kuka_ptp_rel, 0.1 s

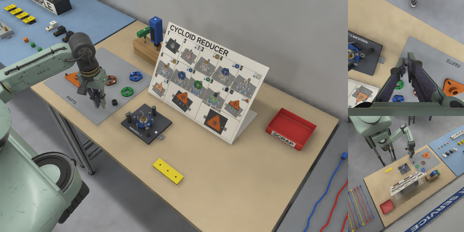R joints -99 104 70 118 -112 -100 -48, 543 235 83, 1 0 -100, -41 91 -1, 7. Torso joints 584. Base. Camera 198 -431 831, 48 42 -77, 64 -76 -2

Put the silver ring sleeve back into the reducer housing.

PTP_REL {A1 1.48, A2 1.80, A3 -1.27, A4 -0.05, A5 -2.22, A6 -0.07, A7 -2.26}
GRIP(0.2)
